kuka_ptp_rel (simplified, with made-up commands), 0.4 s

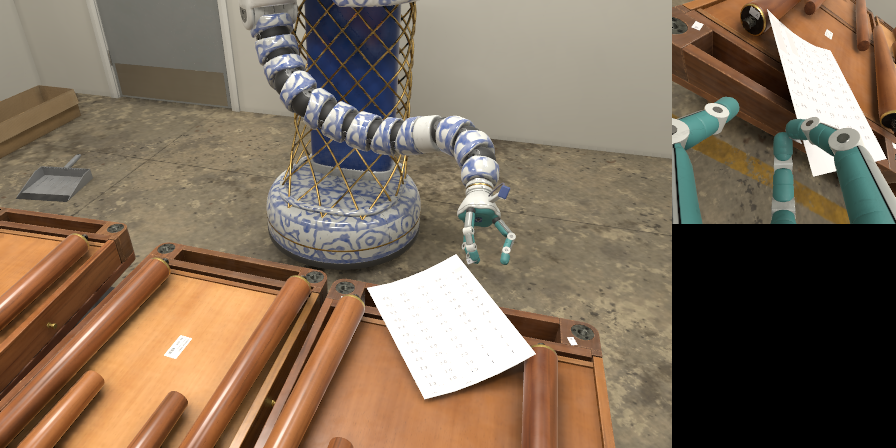R joints -45 19 -17 13 109 25 -31, 693 517 157, 87 12 -47, 11 -99 -4, 31, tips 0 -54 146, 9 6 146, -6 2 145. Torso joints 30. Camera 1622 521 834, -79 -27 -55, -31 95 -2

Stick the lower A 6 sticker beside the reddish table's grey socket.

PTP_REL {A1 2.79, A2 -0.19, A3 -1.92, A4 2.19, A5 -0.12, A6 1.32, A7 -5.33}
GRIP(30.5)
